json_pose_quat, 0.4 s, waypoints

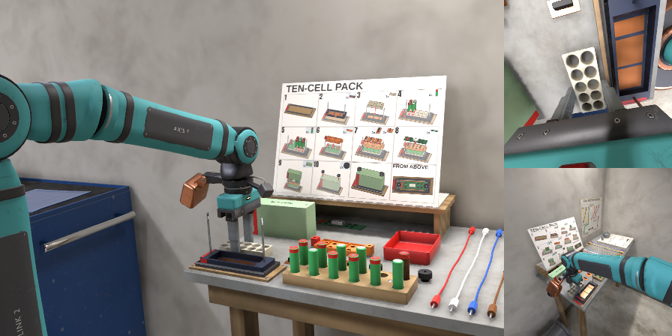R 518 252 28, 0 0 -100, -80 -60 0, 47. Base. Camera 140 -806 412, 36 91 -19, 92 -38 -7
{"arm": {"position": [0.518, 0.252, 0.028], "rotation": [0.001, 0.896, -0.445, 0.000], "gripper": 0.047}, "base": [0.000, 0.000, 0.000]}

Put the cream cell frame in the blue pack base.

{"arm": {"position": [0.518, 0.252, 0.052], "gripper": 0.039}}
